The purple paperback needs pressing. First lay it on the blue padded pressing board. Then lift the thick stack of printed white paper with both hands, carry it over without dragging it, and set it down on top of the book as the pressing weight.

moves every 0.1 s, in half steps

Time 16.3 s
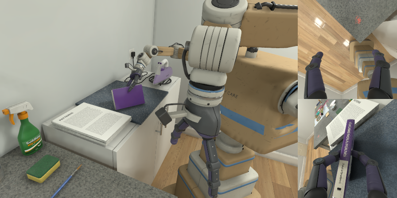C527 R474611485468558425446554565017t500482645i500515646e549569559 L525577321500600500464500593126t500575646i500426647e581508333

R499492510511500493500t500497500i500503500
R496496507510500495500t500500499i500499500
R498498506510498495500t500499500i500500499
R498498506510498495500t500494501i500507500 L503500500
R498500506510498495500t500487501i500516500 L499504510500502506500
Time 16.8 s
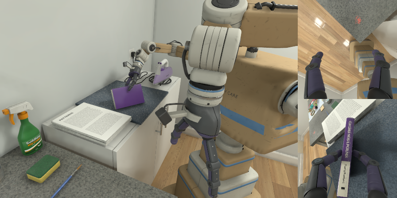C527 R473611488472566430449551569024t500479645i500519646e545566557 L524577321500600500464500593126t500575646i500426647e581508333

R498502506512498495500t500493501i500512500 L498512524501506511500
R496502505512500495500t500491501i500516500 L492522543500510518500
R496504505510500495500t500494500i500512499 L485530561499512528500
R499504504510498495500t500492500i500513499 L480532572500516534500
R499504504510498495500t500492500i500511499 L479534577501518535500
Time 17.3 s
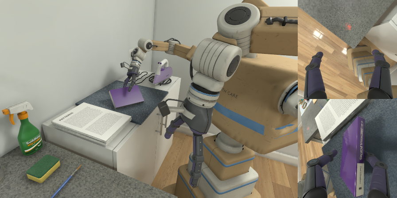C527 R472614490477574436450547573061t500465646i500543646e540562555 L520584334481598500474495596126t500575646i500426647e589510321

R497504503511498496500 L476536577503516534500
R497506503511498496500t500494501i500505500 L476538577504516535500
R499508502510500495500t500496500i500502500 L478536576504518535500
R500510500510500495500t500494500i500502500 L479536577501518535500
R500512500511498496500 L478538576501518535500e465520510
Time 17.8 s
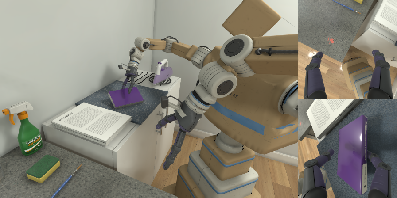C527 R471617491481580443451543576080t500456646i500552645e535559553 L512594356451587507492488599126t500575646i500426647e586516316

R501512498512498495500t500495500i500502501 L476538574503518534500
R503512497511498493500i500500501 L476538574501518535500
R501512496510500495500t500495500i500501501 L476538574501518535500
R501512496511500496500t500496500 L476538571501516535500
R504512495511498496500t500494500i500502501 L475538573501516535500
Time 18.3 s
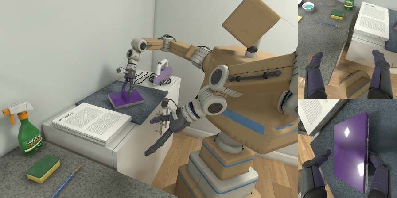C527 R470622490486586451453538580091t500448646i500556646e529556549 L504604377428568517512488598126t500575646i500426647e572525322

R505512494510498495500 L473540574501518535500e440574525
R502510494510498495500i500499500 L475538573500518534500
R497504503i500497500 L472538573500518537500
R494496513 L472538570501518535500
R490486521i500497500 L474538564500516534500e461580543
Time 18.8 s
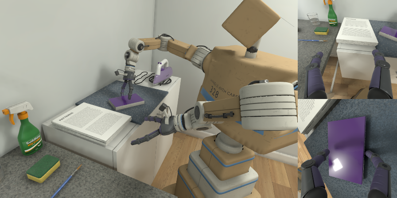C527 R470624491490589456453534581095t500444646i500557646e526554546 L496614398415542531531493595126t500575646i500426647e558548328

R489476525 L475532560500516531500e463560565
R489470522i500499500 L481520547499514526500
R493470515 L488510529500508518500
R498480509 L495506515499504510500
R502490501
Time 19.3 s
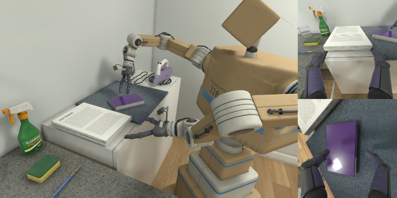C527 R467618497490589456452534581094t500444646i500555646e526552545 L491619409412526538540500592126t500575646i500426647e552558340

L503500500500502503500
hold
hold
hold
hold
R503496497 L504496498
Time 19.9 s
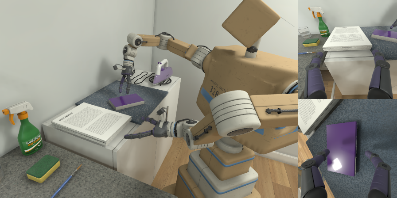C527 R467618497490589456453534581094t500444646i500555646e526552545 L491619409412525539541500591126t500575646i500426647e552558341

L505496497
hold
hold
hold
R493488489499502502500t500511500i500487500
R481476479496502505500
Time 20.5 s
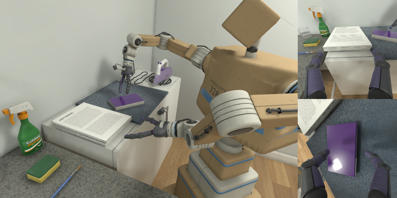C527 R466618496489589456453534581089t500447646i500553646e525551545 L491619409412525539541500591126t500575646i500426647e552558341

R463464463495502509500t500510500i500488500
R446454449492502512500t500505500
R436460440491504513500t500504500
R431472433490504515500t500495500i500494500
R426484429489504517500t500508499i500480497e462494452
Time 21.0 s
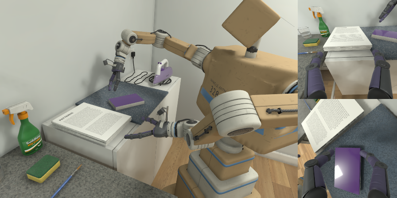C527 R450609482480584450451535580067t500457646i500540646e517547536 L491619409412525539541500591126t500575646i500426647e552558341

R423494429489504517500t500506499i500492499e462498449
R422500428487506518500t500503500i500505501
R423500429487506518500
R423502429487506518500i500509501
R427504432489506519500 L503498500500500500500
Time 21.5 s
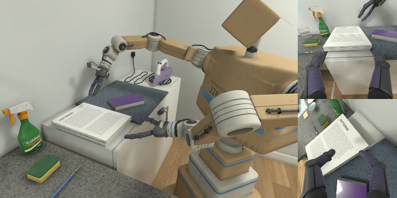C527 R428609463466575443449537578062t500460646i500539647e506550520 L491619409412525539541500591126t500575646i500426647e552558341

R430510435490504518500 L499504502
R434514439490504515500 L490510505
R437518441490506515500 L479520509
R445520448491506513500 L475526510
R462514462492504512500 L479522509
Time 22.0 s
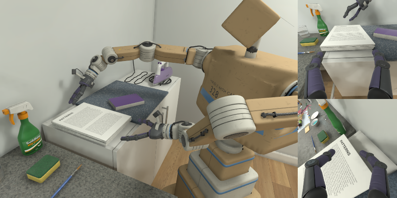C527 R409614446456565438447538576064t500459646i500541647e499560497 L486624411412525539541500591126t500575646i500426647e551562343

R478506476 L488514505500500497500
R492500491498502506500 L497504503
R501498496e498512487 L503500500500500500500
L503498500
hold
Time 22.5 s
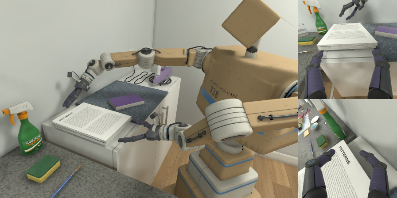C527 R405615443453561437447537576064t500459646i500541647e499565489 L484626412412526539541500591126t500575646i500426647e551564344

R508496499
hold
R510502501 L497498500
R511516499 L488502505
R511530499 L479506509
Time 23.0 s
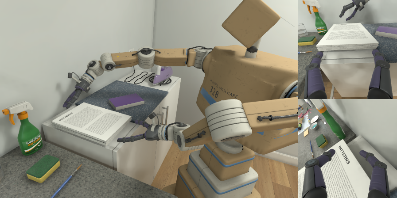C527 R405617443453561437447537576064t500459646i500541647e499565490 L483627413412526539541500591126t500575646i500426647e551565344

R513536500 L477508509502500501500
R515532497502500501500 L479506509
R517522496 L485504508
R521510494 L489500504
R526500494 L490496502
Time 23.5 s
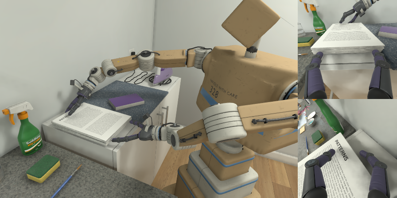C527 R407625442452562437447536576064t500459646i500541647e499569494 L477629415412526539540500591126t500575646i500426647e551569347

R531496492 L490496505
R529494491 L493496505
R530496489i500496500 L493494505
R532500488500500497500i500490499 L488492505
R530502486i500484500 L486490507
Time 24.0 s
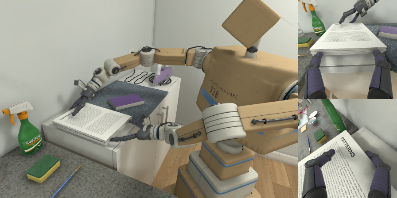C527 R412624441451561438446535577080t500459646i500556646e500566503 L476629416412526540542500591126t500576645i500425646e551569348

R527502486i500478500 Lt500498501
Ri500472501 Li500501501
R520500486i500468500 L485488505t500496502
R520496486i500464499 L485484505i500502501
R519492484i500461499 L486480507t500495502
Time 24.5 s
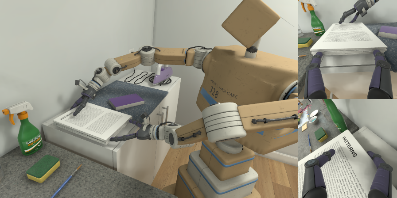C527 R413624441452561437445535576083t500459646i500559645e500565504 L476629416413527541542500591126t500577645i500425646e551568347

R519486484i500458498 L488476505i500503501
R517476483i500455496 L486470504t500494502
R517466483i500453495 L485460503
R520460483i500451493 L486454504t500493503i500505502
R519458484i500450491 L483450504t500493503i500506502
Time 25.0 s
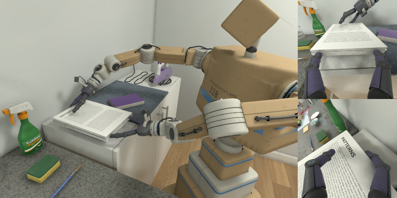C527 R412619441452561437446535576078t500459646i500554646e500562505 L476623416413527540542500591126t500577645i500423645e551564346

R519460484i500449490 L483454504t500492503
R518466482i500448489 L483462504i500507502
L483474504t500491503i500508503
hold
Ri500450488 Lt500491504i500509504
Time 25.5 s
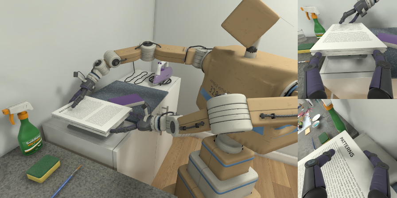C527 R412614442451561438446535577074t500459646i500550647e500559505 L476618416413527540542500591126t500577645i500423645e551560344

Lt500490504i500510504
Li500511505
hold
Lt500489504i500512505
hold
Lt500488504i500513505
Li500514505
hold
Lt500487504i500515505
Li500516505
Lt500487505
Lt500486505i500517506
hold
Li500518506
Lt500485505
Li500519506
Lt500484505i500520506
hold
Lt500483505i500521506
hold
Li500522506
Lt500482506i500523507
hold
Li500523507
Lt500482505
Lt500481505i500524507
hold
Li500525507
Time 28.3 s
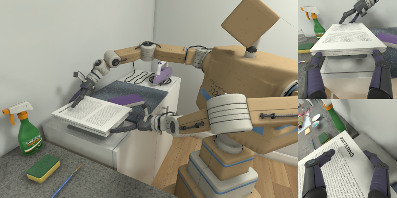C527 R412614442451561438446535577074t500459646i500550647e500559505 L476618416413527540542500591126t500576646i500424646e551560344

R524492484 L484486507
R528492489498502496500 L485488508502498504500i500525507
R531490498498504496500e507488516 L488488514502502504500t500480506i500526507
R539492510497508495500 L492486519500504503500
R547492525497512495500 L498486527502508501500i500526507
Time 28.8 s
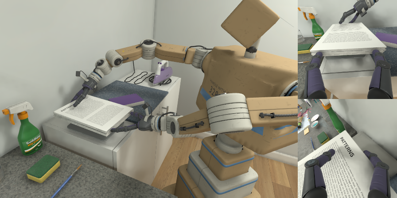C527 R414614445449561440449535579075t500459646i500551647e502557511 L477618418414527543545500589126t500575646i500425646e551560344

R554492538498514496500 L500486534503510503500
R559492545497516497500 L502488538502512504500
R561494549495516496500 L503488539502514504500i500526506
R562492550497518495500 L503488542503516503500i500525506
R561492549498518496500 L502488544503516503500
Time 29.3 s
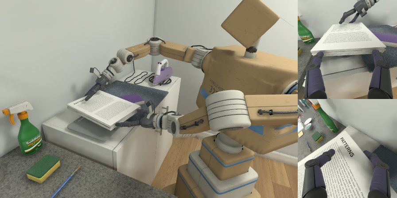C527 R424614464440561448462535586075t500459646i500551647e512557531 L483618426421527556558500582126t500575646i500427647e551559346

R561492549497516497500 L504488545503514503500
R562492550495518496500 L504488548503516503500i500523505
R562492550497518495500 L504488548503516503500t500481505
R561492549497518497500 L502488549502516501500
R562492550497518497500 L504488554502516501500i500522505
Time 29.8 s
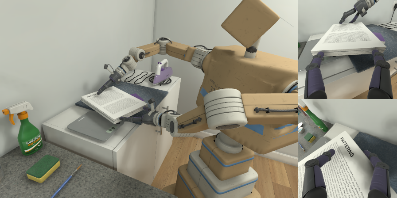C527 R436614483432561459476535591074t500459646i500550647e526559547 L487618436432527568571501571126t500574646i500428647e550560349

R562492550495518496500 L504486554503516503500i500521505e496524523
R560492546495518496500 L504486554504514501500i500520505e499530517
R559492545497518497500 L503488552504514501500i500519505e498522527
R557494544497518497500 L503488552503514503500t500482505
R554498538495516496500 L503492552503512503500t500483505i500518505
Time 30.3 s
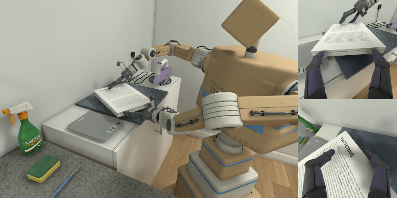C527 R448615502426561471491535593074t500459646i500550647e543565557 L491619447444527578582500558126t500574646i500429647e550564352

R545500528495512496500 L501494545502510501500i500518505
R537506516497510497500 L499498538503506500500i500517505
R527506502496508499500 L497502531504502501500t500484504i500516505
R521510491 L496504523503500503500
R516508485 L494502519t500485504e503528515
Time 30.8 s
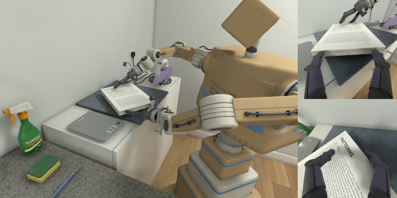C527 R454618510424561476498535594073t500459646i500550647e552567560 L493622452450527583586501551126t500573646i500428648e550567356

R513504482e493504496 L494500519t500486504i500515504e502530513
R513504479 L494498516i500515504e501522517
L493498518t500487504i500514504e502514520
R513500479 Le501516517
Lt500488504i500513504
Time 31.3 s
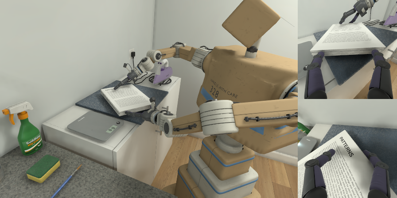C527 R454619510424561476499535594073t500459646i500549647e552568560 L493623452450526582586502551126t500573646i500429648e550571355

R513498479495500496500 Li500512503
Lt500489504i500511503
hold
Lt500489504i500510503
R510498485t500490500i500461492 L496494517i500509503
R505498494 L498494514t500490504i500508503
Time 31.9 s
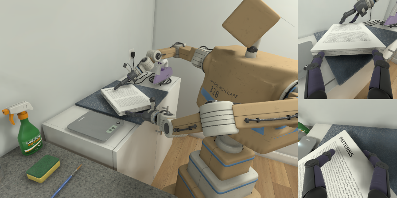C527 R454619510424561476499535594074t500457646i500548647e552568560 L493623452450526582586502551126t500574647i500429648e550571355

R499498502i500463493 L498496512t500490503i500507502
R494496508 L499496507t500491503
R494494510i500470493 L500498503t500493502i500507502
R494494510i500477494 L503498500i500506503
R494494510i500485496 L508496491t500496501i500505502
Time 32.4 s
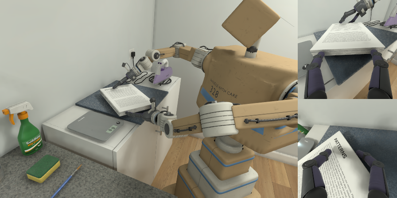C527 R452620515425561475499536593062t500449646i500528645e552567560 L493624452449526582585501552124t500570648i500430648e550572354

R494494510i500493498 L513498482t500498500
R495486509i500501500 L517492477t500504499i500497499
R499474504i500509502 L515482479t500506498i500493498
R502458501i500521503 L515474479t500506498i500493497
R502442501i500523503 L519464474
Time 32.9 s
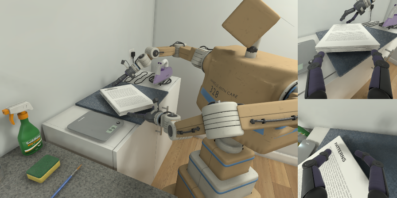C527 R451615516425561475499537593065t500449646i500531646e552567560 L496621447449526582585500553126t500573647i500428648e550568349

R499430502i500519501 L522458468e502458473
R500426500i500511500 L523456467e506450471
R500434500 L520460470
R502452501 L515468479
R501468498 L512480486
